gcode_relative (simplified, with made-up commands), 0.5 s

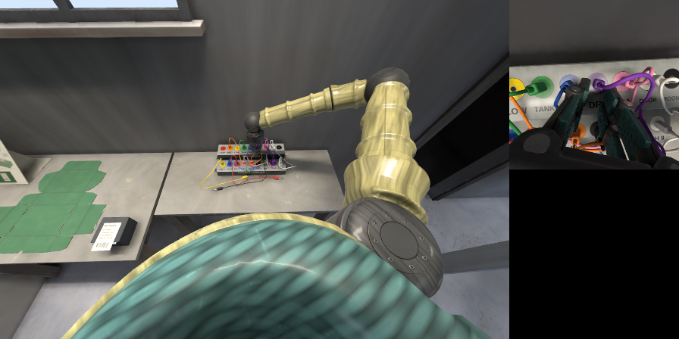R 689 -392 110, 16 -19 -97, -75 -66 0, 23. Base. Head -30 54. Camera 113 -38 834, 50 -29 -81, -51 -86 0

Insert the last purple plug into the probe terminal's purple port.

G91 G1 X-19.7 Y23.0 Z60.1 A0.4 B0.0 C-0.2 S23.1
